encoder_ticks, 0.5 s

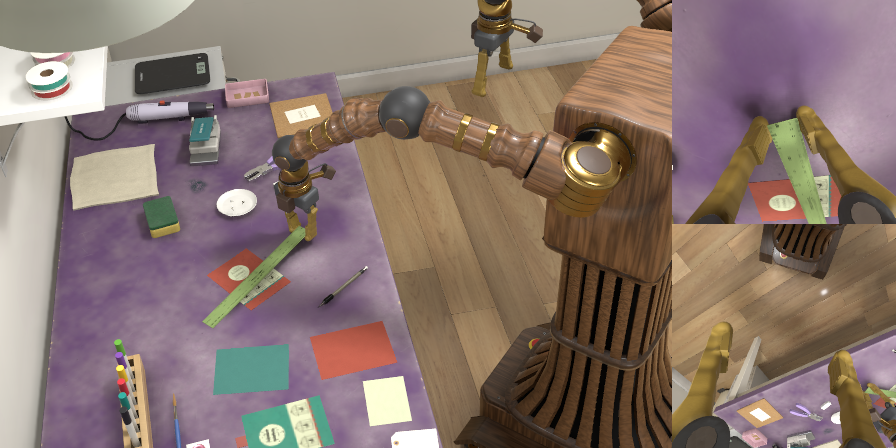R joints 131 20 74 109 126 79 -100, 357 -35 272, -1 0 -100, 0 100 0, 100. L joints 110 13 0 57 -3 -52 76, 593 350 30, 0 -3 -100, -100 5 0, 28. Torso joints 299. Camera -392 1417 1360, 47 -57 -67, -81 -59 -7
3541,2271,2888,3284,3486,2945,906,100,3297,2196,2045,2692,2012,1452,2917,28,299

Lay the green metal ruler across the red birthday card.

3541,2271,2888,3283,3486,2945,906,100,3255,2213,2062,2636,2001,1437,2841,42,299
